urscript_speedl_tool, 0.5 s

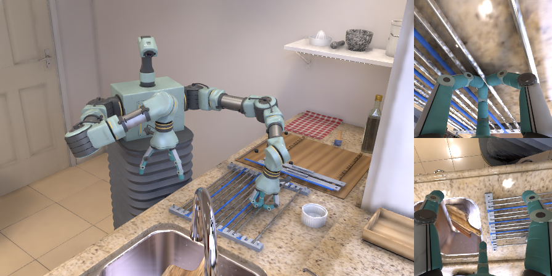R -132 689 1230, 0 100 1, 95 0 30, 142, tips 0 -82 147, 71 41 147, -71 41 147. L 226 866 1264, -15 98 9, 81 18 -56, 3, tips 0 15 132, 6 -4 132, -6 -4 132. Base. Camera 1128, 1 42 91, 100 -2 0

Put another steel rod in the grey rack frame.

speedl(in_tool([0.000, 0.000, 0.000, 0.00, 0.00, 0.00]), a=5) # right
rq_move(0) # right
set_thumb([0.000, 0.000, 0.000]) # right
set_index([0.000, 0.000, 0.000]) # right
set_middle([0.000, 0.000, 0.000]) # right
speedl(in_tool([0.000, 0.000, 0.001, 0.00, 0.00, 0.00]), a=5) # left
rq_move(213) # left
set_thumb([0.000, 0.014, 0.005]) # left
set_index([0.026, -0.015, 0.008]) # left
set_middle([-0.026, -0.015, 0.008]) # left
set_base([0.000, 0.000, 0.000])
